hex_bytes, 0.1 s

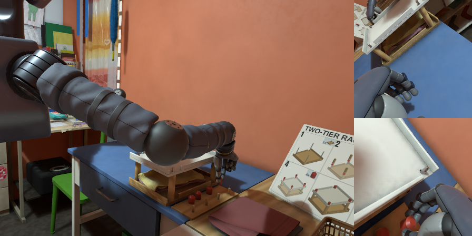R 182 369 873, 1 100 0, 35 0 94, 15, tips 15 31 124, 24 62 125, 7 60 125, -10 41 57, -21 40 52. L -223 335 1213, 0 100 0, -71 0 70, 36, tips 15 -22 124, 21 -72 125, 4 -72 125, -12 -73 122, -27 -74 109. Base. Camera 432, 1 18 98, 100 -7 0

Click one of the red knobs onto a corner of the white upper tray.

7FD8097387FE7FF7CFFEB8008187FF8008008007F87F47FD800800800800800800800800800800800800A1E800800800800800800800800800800800800800800800800800800
